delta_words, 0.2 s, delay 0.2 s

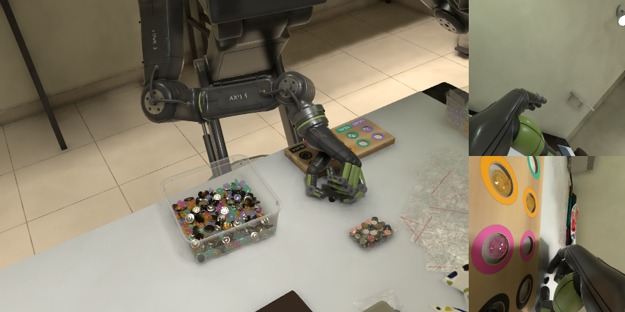R 126 600 593, -26 72 -65, 93 0 -37, 12, tips 17 28 107, 18 66 108, 6 44 74, -10 40 66, -22 39 59. L 293 212 619, -79 11 -60, -57 22 79, 96, tips 15 12 123, 21 -106 124, 4 -106 125, -13 -107 122, -28 -104 102. Camera 602, -5 62 78, 100 9 0

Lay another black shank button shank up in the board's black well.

R right 0 close 9t501505500i501491500m500500500r500500500l500500500 L right 0 tipaway 0
